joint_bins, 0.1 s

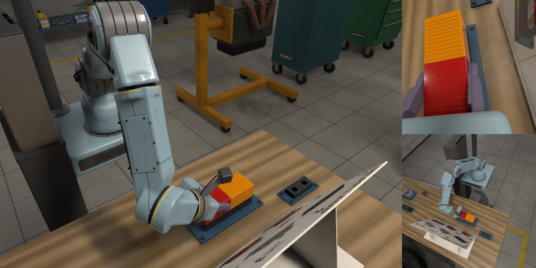R joints 98 52 -5 100 44 80 7, 120 -520 63, 82 0 -57, -1 -100 -1, 57. Torso joints 510. Base. Camera -209 -874 606, 49 65 -58, 80 -60 -1

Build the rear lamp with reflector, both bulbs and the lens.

128 128 128 128 128 128 128 255 128 128 128 128
